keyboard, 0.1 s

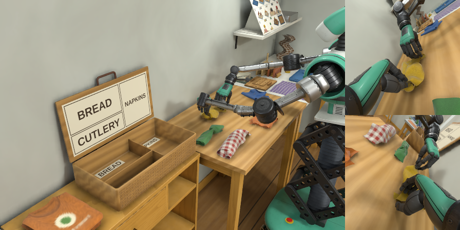R 312 878 1784, -2 100 -1, -62 -2 -79, 34, tips 15 22 124, 21 71 125, 4 71 125, -13 72 121, -28 74 109. L 193 854 1670, 5 94 34, -14 35 -93, 0, tips 15 -37 126, 21 -49 125, 4 -50 126, -12 -47 122, -28 -49 109. Base. Camera 1712, 0 46 89, 100 0 0

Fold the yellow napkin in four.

R> f6
